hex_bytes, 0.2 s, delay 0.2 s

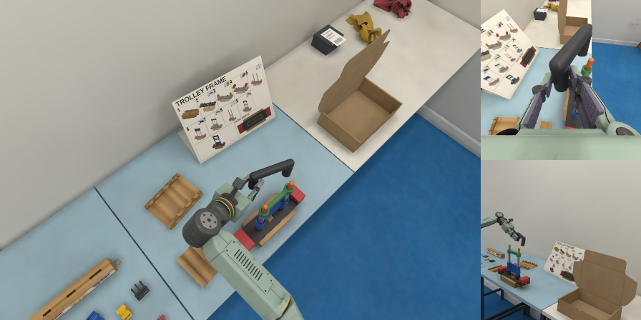R 59 794 332, 51 54 67, 80 0 -61, 28. Base. Camera 1142, 3 89 46, 100 -3 0

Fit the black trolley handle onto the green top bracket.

76F8E17A591E85475CDEE800800800
